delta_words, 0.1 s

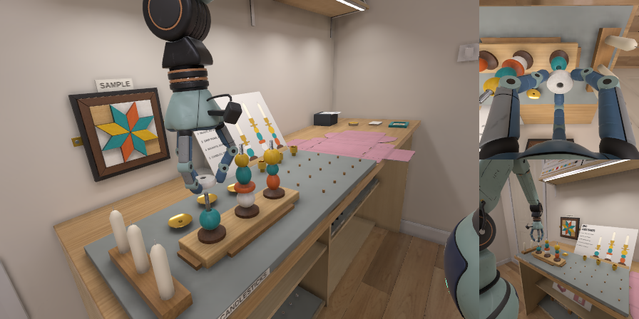R -77 153 380, 0 100 0, -96 0 -28, 41, tips 0 -27 146, 25 15 146, -25 15 146. Base. Camera 1109, -3 31 95, 100 9 0

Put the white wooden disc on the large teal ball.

R right 1 down 11 close 14t500505498i494496498m507497498 B500500500
